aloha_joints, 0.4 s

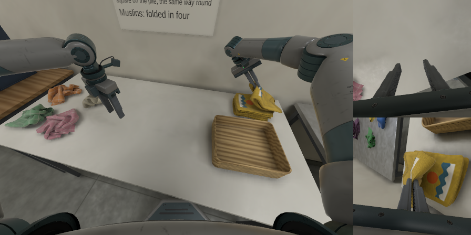R joints 102 27 -119 60 -101 107 -139, 723 -454 183, -19 -69 -70, 16 69 -71, 5. L joints 108 54 -101 121 101 -88 35, 509 273 188, 0 0 -100, -51 -86 0, 58. Torso joints 659. Base. Head 0 49. Camera 134 0 581, 66 0 -75, 0 -100 0
[1.889, 0.942, -1.764, 2.114, 1.759, -1.528, 0.617, 0.45, 1.777, 0.464, -2.073, 1.047, -1.771, 1.868, -2.423, 0.04, 0.659, 0.000, 0.000, 0.000, -0.001, 0.850]

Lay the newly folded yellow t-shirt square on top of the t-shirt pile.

[1.889, 0.942, -1.764, 2.114, 1.759, -1.528, 0.617, 0.45, 1.765, 0.450, -2.072, 1.038, -1.770, 1.866, -2.414, 0.05, 0.659, 0.000, 0.000, 0.000, -0.001, 0.848]
